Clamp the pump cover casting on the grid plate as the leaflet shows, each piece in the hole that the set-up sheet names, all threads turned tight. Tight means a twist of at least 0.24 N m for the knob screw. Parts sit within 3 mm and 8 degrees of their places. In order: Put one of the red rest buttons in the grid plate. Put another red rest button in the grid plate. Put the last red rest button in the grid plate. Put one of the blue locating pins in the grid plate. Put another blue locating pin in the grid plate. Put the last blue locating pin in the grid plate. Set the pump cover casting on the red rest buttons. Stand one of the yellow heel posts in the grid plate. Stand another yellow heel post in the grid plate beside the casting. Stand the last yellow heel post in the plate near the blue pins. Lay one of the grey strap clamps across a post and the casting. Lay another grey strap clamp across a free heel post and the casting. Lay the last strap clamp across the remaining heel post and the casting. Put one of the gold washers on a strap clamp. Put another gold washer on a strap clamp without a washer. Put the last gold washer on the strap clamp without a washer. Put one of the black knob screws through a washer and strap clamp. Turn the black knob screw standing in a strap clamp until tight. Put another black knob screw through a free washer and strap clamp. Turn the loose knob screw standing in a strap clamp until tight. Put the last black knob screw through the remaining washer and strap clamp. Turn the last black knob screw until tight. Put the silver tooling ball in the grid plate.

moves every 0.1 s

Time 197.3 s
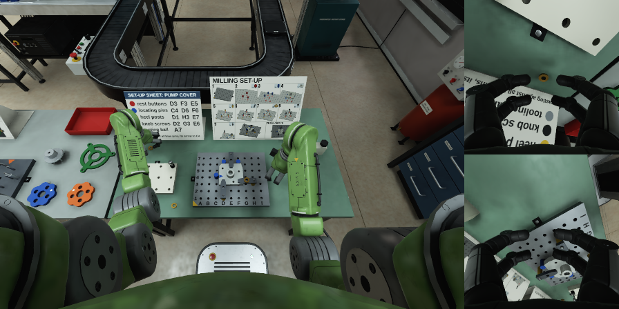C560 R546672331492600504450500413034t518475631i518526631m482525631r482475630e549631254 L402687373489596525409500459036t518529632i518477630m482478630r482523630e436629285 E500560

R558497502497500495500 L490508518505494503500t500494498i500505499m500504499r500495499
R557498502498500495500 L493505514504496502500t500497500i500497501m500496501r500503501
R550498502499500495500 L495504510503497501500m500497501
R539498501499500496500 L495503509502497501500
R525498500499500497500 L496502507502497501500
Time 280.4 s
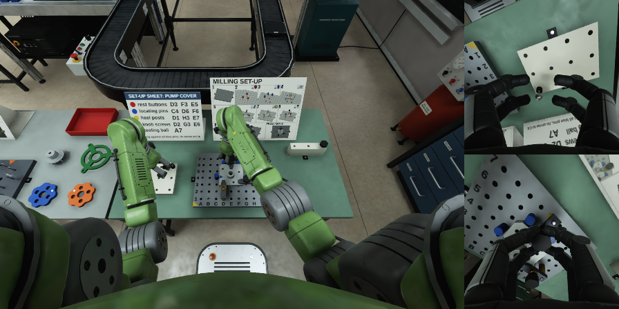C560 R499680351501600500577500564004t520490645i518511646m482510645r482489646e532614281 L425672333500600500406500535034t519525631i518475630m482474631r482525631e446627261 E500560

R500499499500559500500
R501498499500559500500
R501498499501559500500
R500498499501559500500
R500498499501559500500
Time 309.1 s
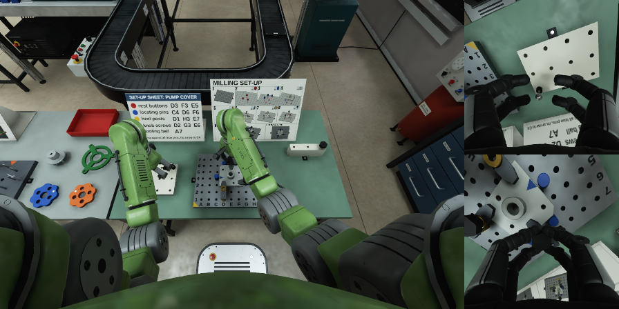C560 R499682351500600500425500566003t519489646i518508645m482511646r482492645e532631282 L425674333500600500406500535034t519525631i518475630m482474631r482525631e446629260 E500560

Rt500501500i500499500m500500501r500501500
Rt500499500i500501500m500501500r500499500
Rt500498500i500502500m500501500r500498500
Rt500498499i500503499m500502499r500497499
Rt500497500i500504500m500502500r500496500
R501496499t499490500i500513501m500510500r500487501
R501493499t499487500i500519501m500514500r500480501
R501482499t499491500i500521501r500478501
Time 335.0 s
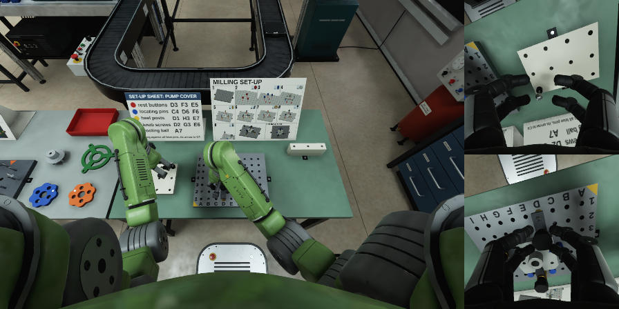C560 R491680319500600500400500510024t519480646i518520646m482520647r482480647e537635260 L425673333500600500406500535034t519525631i518475630m482474631r482525631e446629261 E500560

R501499499500441500500
R501500499500442500500
R500500499500442500500
R500499499500441500500
R501499499500441500500
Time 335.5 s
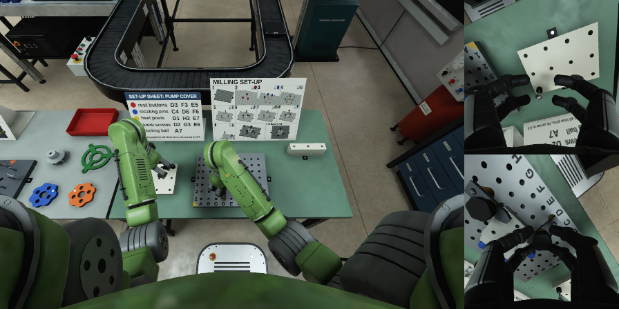C560 R491680319500600500445500417024t519480646i518520646m482520647r482480647e538632260 L425673333500600500406500535034t519525631i518475630m482474631r482525631e446629261 E500560

R501499499500442500500
R501499499500442500500
R501500499500442500500
R501500499500441500500
R501500499500441500500
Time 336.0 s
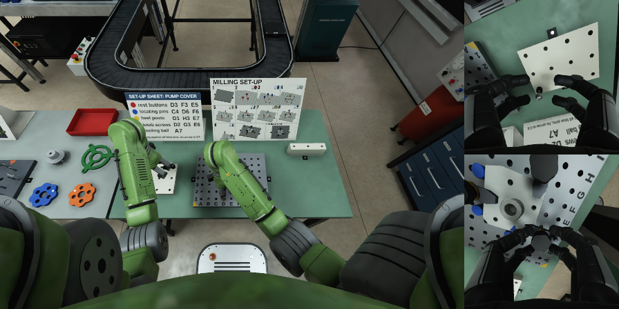C560 R491680319500600500547500412024t519480646i518520646m482520647r482480647e538629259 L425673333500600500406500535034t519525631i518475630m482474631r482525631e446629261 E500560

R500499499500441501500
R500499499500441501500
R501499499501442500500
R501499499500442500500
R501499499500441500500
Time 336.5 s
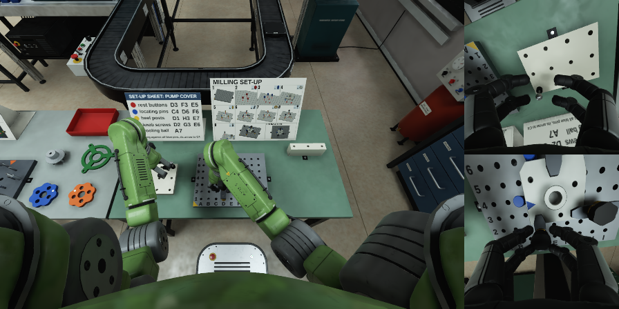C560 R491680319500600500600500501024t519480646i518520646m482520647r482480647e538625259 L425673333500600500406500535034t519525631i518475630m482474631r482525631e446629261 E500560

R501500499500441501500
R501500499500442501500
R500499499500442500500
R501499499500441500500
R501499499500445500500
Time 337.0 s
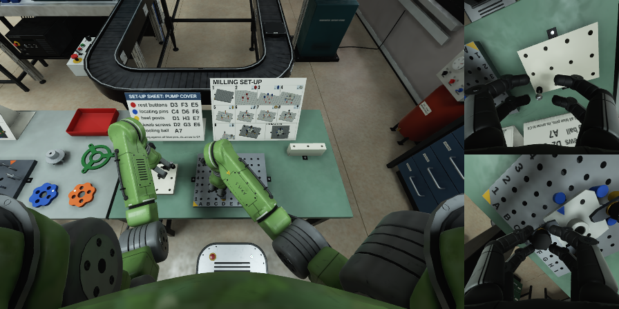C560 R491680319500600500547500588024t519480646i518520646m482520647r482480647e539621259 L425673333500600500406500535034t519525631i518475630m482474631r482525631e446629261 E500560

R501500499500465500500
R500500499
Re501486500
Re501486499
hold
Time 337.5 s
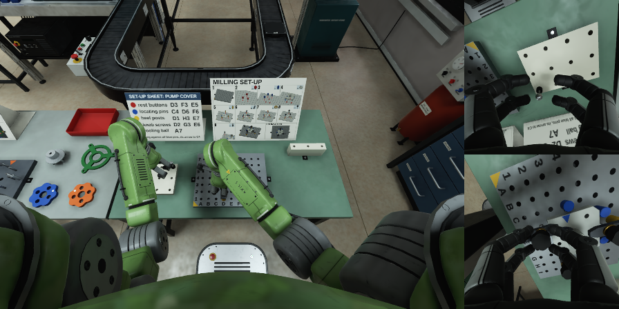C560 R491680319501600500528500596024t519480646i518520646m482520647r482480647e538618259 L425673333500600500406500535034t519525631i518475630m482474631r482525631e446629261 E500560

hold
Rt500502500i500498500m500497500r500503500
Rt500504500i500496500m500495500r500506500
Rt500504500
Rt500504500i500496500m500495500r500506500
Rt500504500i500496500m500495500r500506500
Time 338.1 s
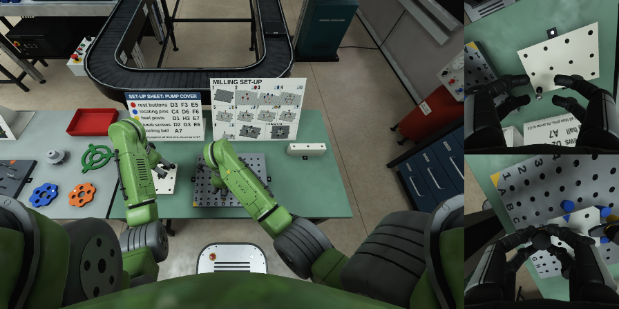C560 R491680319500600500528500596016t519484646i518516646m482515647r482486647e539618259 L425673333500600500406500535034t519525631i518475630m482474631r482525631e446629261 E500560

Rt500505500i500496500m500495500r500506500
Rt500499500i500499500m500499500r500501499
Rt500505498i500493497m500492497r500509496
Rt500511495i500485493m500484492r500516492
Rt500515493i500479490m500479489r500522489
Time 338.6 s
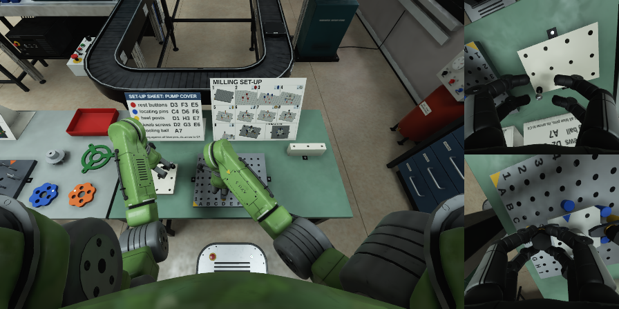C560 R491680319500600500528500596010t519487646i518513645m482510645r482490646e539618259 L425673333500600500406500535034t519525631i518475630m482474631r482525631e446629261 E500560

R501499499500503500500m500482491r500520490
R501498499500524500500m500482491
R501498499501546500500t499511495i500482492m500483492
R501498499501557500500
R501498499501559500500
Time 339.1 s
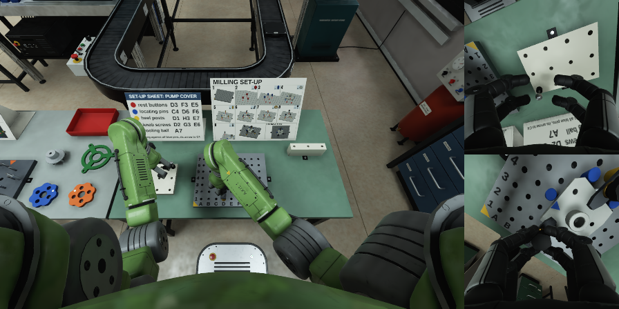C560 R491681319500600500574500567007t520489645i518512645m482509645r482491646e539620258 L425673333500600500406500535034t519525631i518475630m482474631r482525631e446629261 E500560

R501498499500560500500
R501498499500560500500e500505501
R501498500500559500500
R501498500501559500500
R501498500501560500500
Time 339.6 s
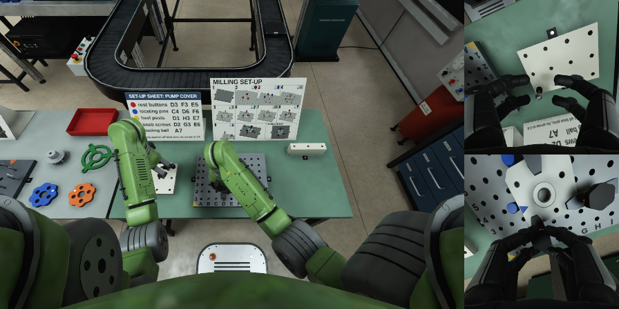C560 R491680319500600500589500454007t520489645i518512645m482509645r482491646e539624259 L425673333500600500406500535034t519525631i518475630m482474631r482525631e446629261 E500560

R501498500500560500500
R502498500500560500500
R502498500500559499500
R502498499500559499500
R502498499500559500500
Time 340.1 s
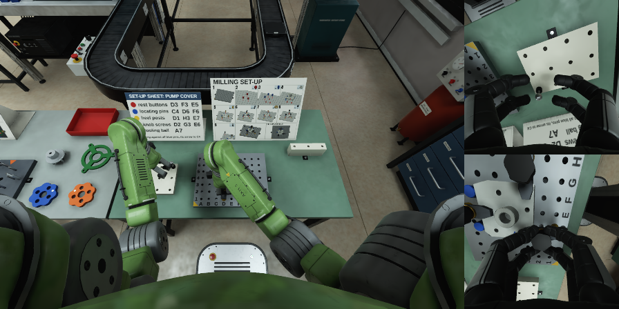C560 R491681319500600500500500400007t519489645i518512645m482509645r482491646e539628259 L425673333500600500406500535034t519525631i518475630m482474631r482525631e446629261 E500560

R502498499500559500500
R502498499500560500500
R502498499500560499500
R502498498500560499500
R502499498500560500500
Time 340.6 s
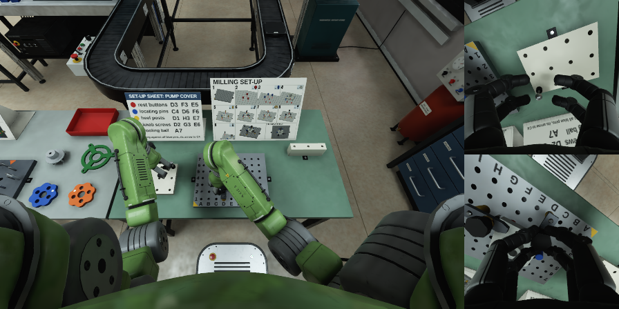C560 R491681319500600500411500455007t519489645i518512645m482509645r482491646e538632259 L425673333500600500406500535034t519525631i518475630m482474631r482525631e446629261 E500560

R502499498500559500500
R502498498500560500500
R502498498500560500500
R501498498500559500500
R501498498500559500500
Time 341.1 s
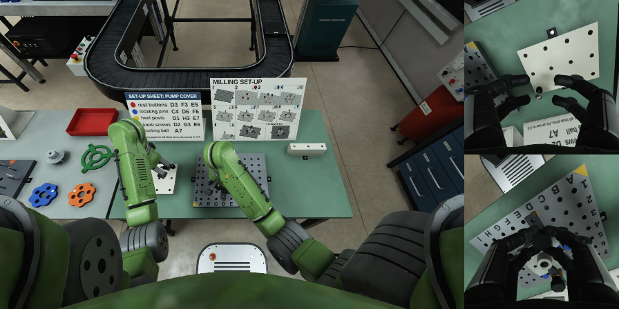C560 R491681319500600500419500559007t519489645i518512645m482509645r482491646e538635260 L425673333500600500406500535034t519525631i518475630m482474631r482525631e446629261 E500560

R501498498500559500500
R501498498500559500500
R501498498500559500500
R501498498500556500500
R501498499500535500500
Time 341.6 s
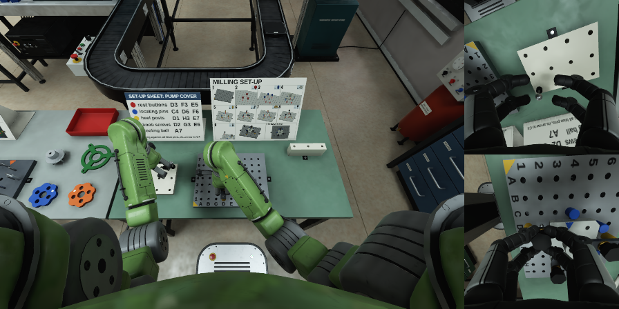C560 R491681319500600500509500600007t520489645i518512645m482509645r482491646e537638260 L425673333500600500406500535034t519525631i518475630m482474631r482525631e446629261 E500560

R501498499500513500500
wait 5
R501497499
hold
hold
R501497499501501501500t499509496i500485493m500486493r500516492
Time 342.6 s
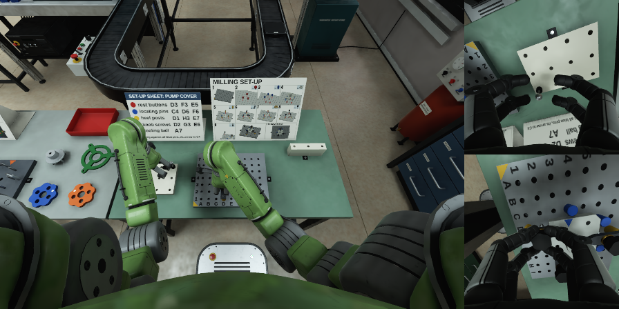C560 R491681319501600499513501599007t520489645i518512645m482509645r482491646e537638261 L425673333500600500406500535034t519525631i518475630m482474631r482525631e446629261 E500560

Rt499502498i500494497m500495497r500506496
R501497499500501500500t499494501i500504500m500507501r500494500
R501497499500500500500t499492501i500508501m500511501r500489501
R501497499500496500500t499491501i500508501m500511501r500489501
R501499498500488500500t499493501i500507501m500509501r500490501
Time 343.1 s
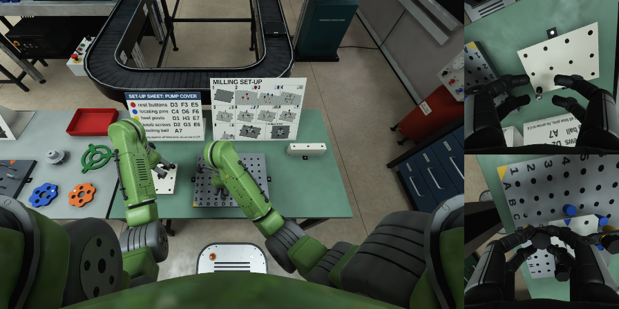C560 R491680319500600500512500599021t519481646i518518646m482518646r482482646e537638261 L425673333500600500406500535034t519525631i518475630m482474631r482525631e446629261 E500560

R501500498500470500500t500498501i500503501m500503501r500497501
R501500499500452500500t500501500i500500501
R501500499500444500500i500499500m500499500r500502500
R501500499500442500500
R501500499500441500500
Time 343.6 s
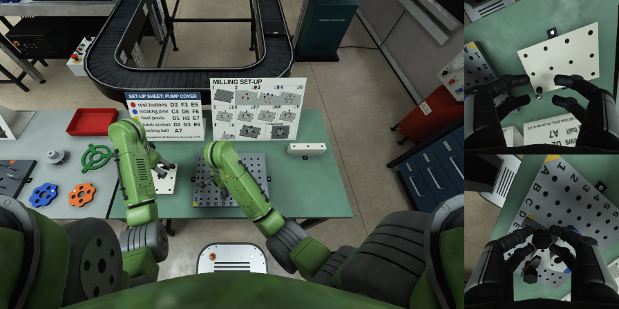C560 R491680319500600500435500576024t518480646i518520647m482521647r482479647e537637260 L425673333500600500406500535034t519525631i518475630m482474631r482525631e446629261 E500560

R501500499500441500500
R501500499500441500500
R501499499500441500500
R500499499500442500500
R500500499500441500500
